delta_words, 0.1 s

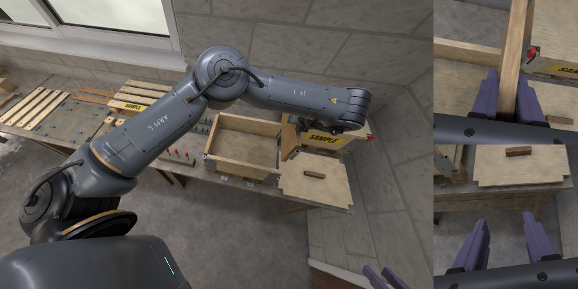R 470 552 -116, 6 71 70, 100 0 -9, 44. L 323 469 392, 15 77 62, 97 0 -23, 22. Base. Head 50 60. Camera 869, 0 87 50, 100 0 0

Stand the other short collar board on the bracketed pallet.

R right 0 L right 26 down 31 near 17 tipaway 0 close 22 E500500
